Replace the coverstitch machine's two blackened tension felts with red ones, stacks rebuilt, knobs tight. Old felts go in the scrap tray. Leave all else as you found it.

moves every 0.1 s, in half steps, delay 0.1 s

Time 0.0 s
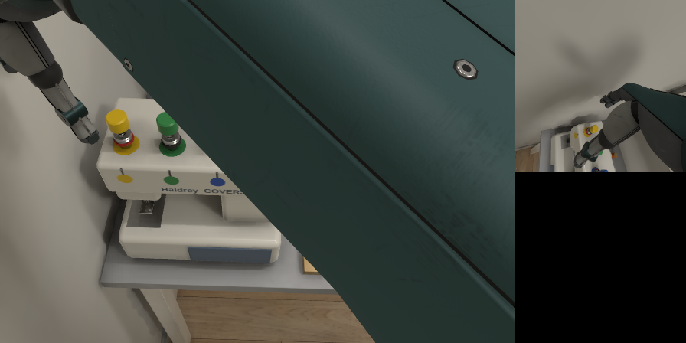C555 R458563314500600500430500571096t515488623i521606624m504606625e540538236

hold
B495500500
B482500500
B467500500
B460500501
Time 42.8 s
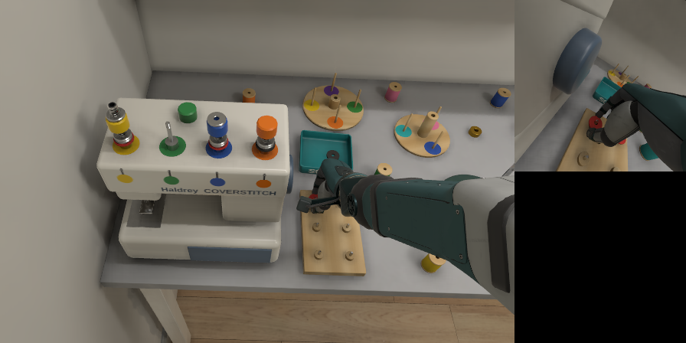C555 R534665350480598505513498599012t515527624i516564625m507544571e552549261

Rm500500497
Rt501510498m500500497
Rm500500497
R500498500
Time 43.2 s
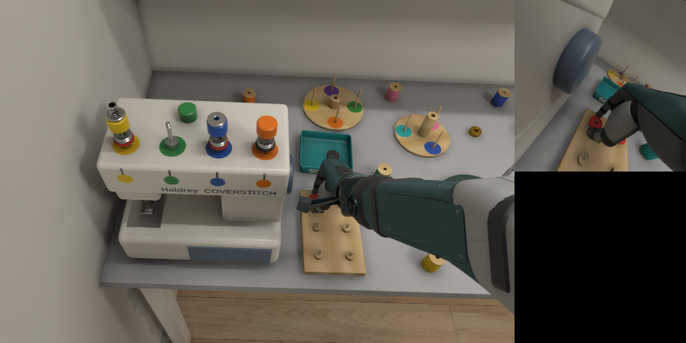C555 R534665350480598505513498599012t515527624i515565625m507544568e552549261

R500488500m500500497
R501472497
R506452492
R512436484m500501497
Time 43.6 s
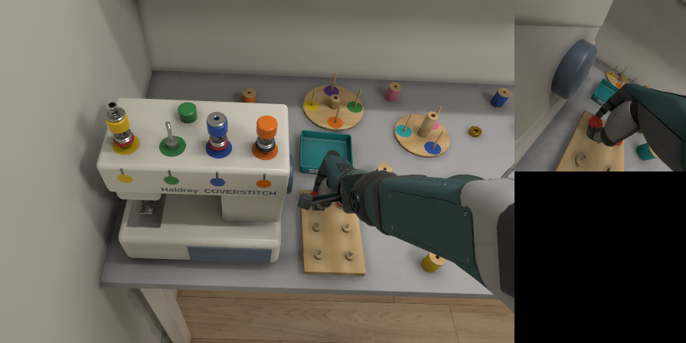C555 R535660350480598505513497599012t515527624i515565625m507544565e553547256

R515418476500502500500
R517406474500504500500
R512398477
R505396484
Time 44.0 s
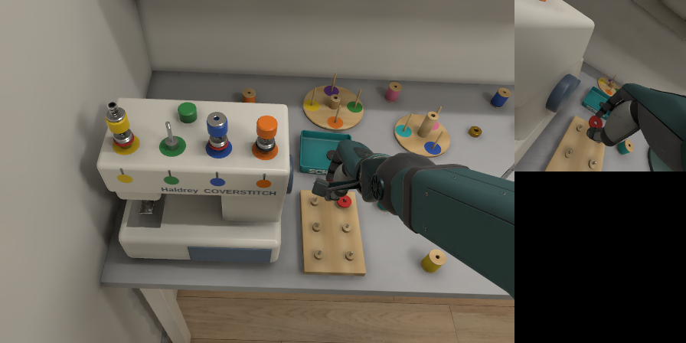C555 R538641345480598506515497599013t515527624i515565625m507545563e555541241

R497396490
R488396495500498500500
R477398501500494500500
R468400504499492498500
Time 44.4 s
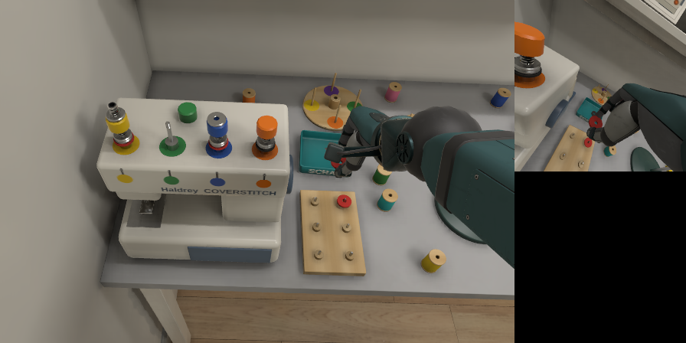C555 R536620343480598506513497599013t515527624i515565625m507545563e556538229

R456406508497490499500
R447410511498490501500
R434418511500488500500
R423426510500484500500
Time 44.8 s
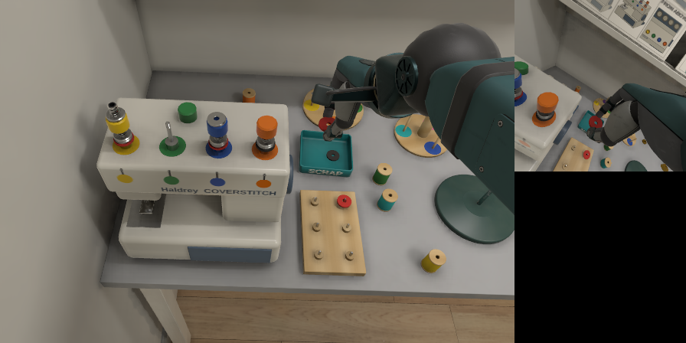C555 R526601345480598504505497600013t515527624i515565625m507545563e555538228

R415436509500484500500
R408444507501482502500
R402456502501482502500
R396468496500480500500
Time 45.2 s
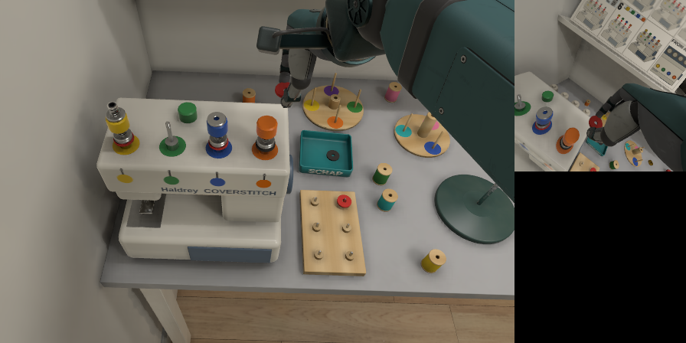C555 R508589347480598501492497600013t515527624i515565625m507545563e552539234

R392484491500480500500
R390496485501480502500
R395514479501480502500
R402530475501482502500
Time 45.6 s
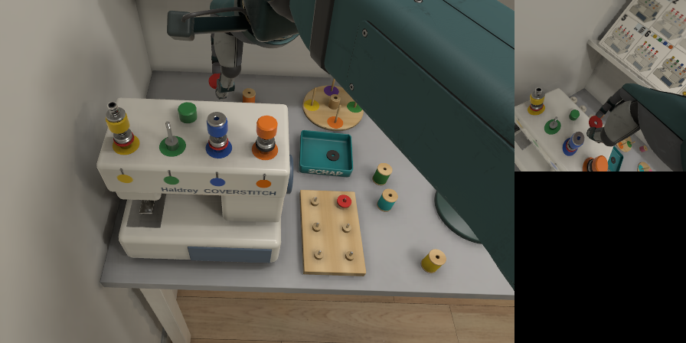C555 R487587344481598498478498598013t515527624i515565625m507545563e547541239

R421544477501486502500
R443548480501490502500
R469542487500494500500
R486530494
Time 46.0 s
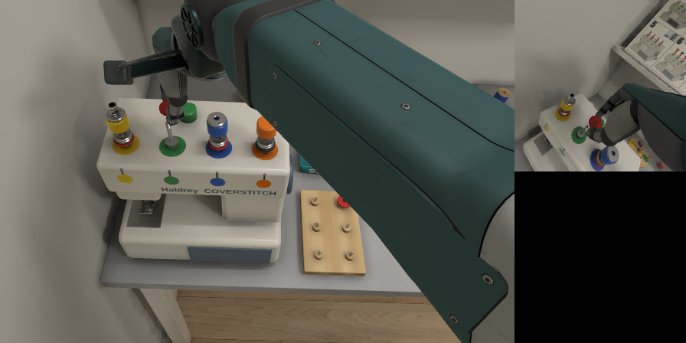C555 R474596341480598497470497595013t515527624i515565625m507545563e543542241

R497516497
R499508498
hold
hold
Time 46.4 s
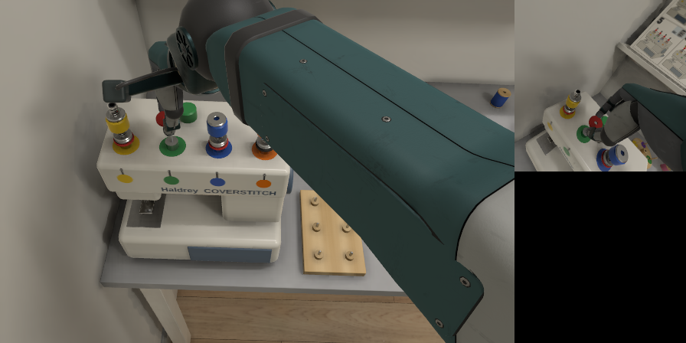C555 R474599341480598496470497595013t515527624i515565625m507545563e543542241

hold
hold
R500500500500500500500
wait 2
R500504500
R500510500
R500514500
R500516500
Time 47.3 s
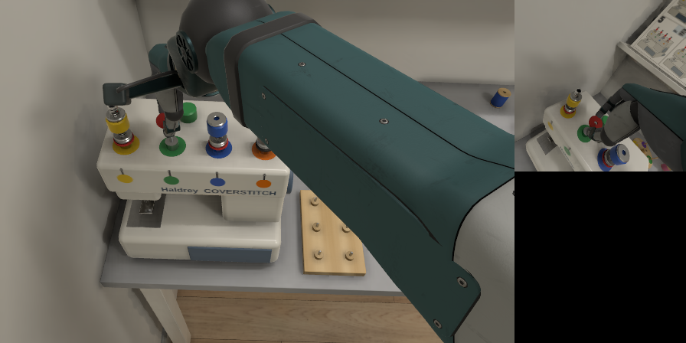C555 R474600340480598496470498595013t515527624i515565625m507545563e543542241

R500522500
R500528500
R500532500
R500530500
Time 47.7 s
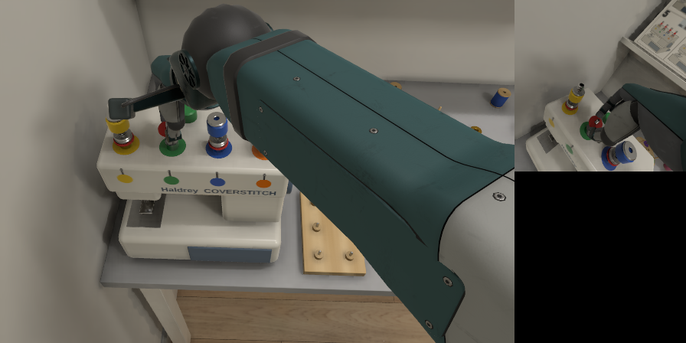C555 R474605341480598496470497595013t515527624i515565625m507545563e543542242

R500524500
R500514500t500507498i501492498
Rt500502500i500497500
Rt500499500i500501500
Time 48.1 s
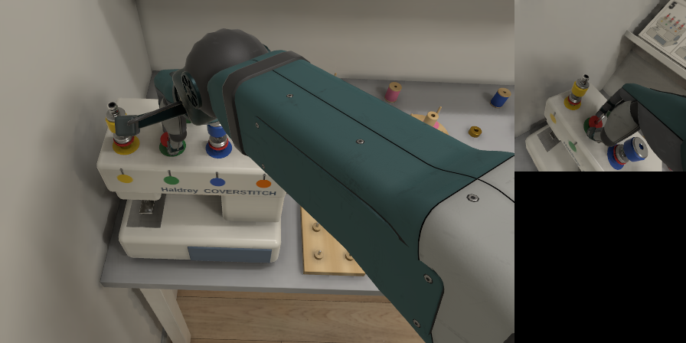C555 R474609340480598496470497595013t515527624i515565625m507545563e542543242

Rt500497500i500503500
Rt500495500i500505500
Rt500494500i500507500m500499505
Rt500497500i500504500m500499506
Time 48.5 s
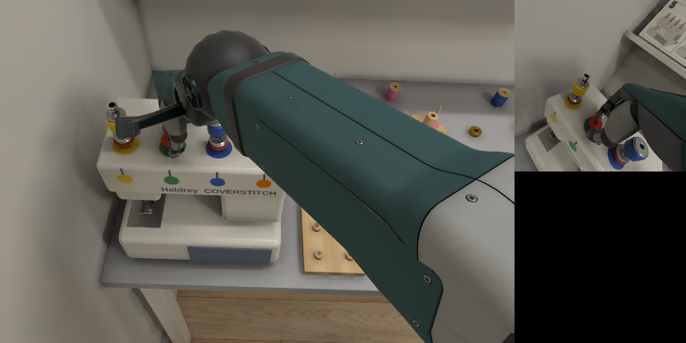C555 R474609340480598496470497595019t515523624i515569626m507545563e542543242

Rm500500506
Rm500500506
Rm499500505
Rm499499504
